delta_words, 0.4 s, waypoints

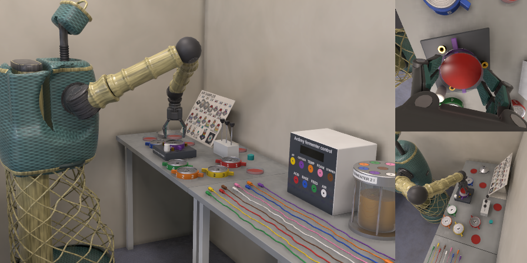R -112 666 2723, 0 100 0, 100 0 0, 87. Base. Camera 780, 0 23 97, 100 -2 0

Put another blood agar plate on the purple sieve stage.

R down 20 near 10 tipaway 0 close 4 B500500500
